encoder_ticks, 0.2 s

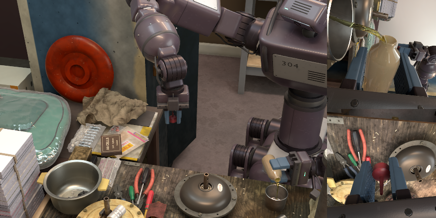R joints -34 128 59 115 108 -71 -160, 590 -306 223, 0 0 -100, -48 88 0, 24. L joints 92 60 -106 129 -62 -51 36, 555 18 101, 56 -83 -1, 1 0 100, 41. Torso joints 125. Camera 1664 220 1072, -73 -38 -56, -45 89 -1
1663,3504,2717,3360,3280,1236,224,24,3096,2730,845,3512,1342,1467,2462,41,125

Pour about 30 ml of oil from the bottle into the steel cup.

1662,3504,2717,3360,3280,1236,224,21,3094,2731,848,3513,1342,1469,2472,39,125
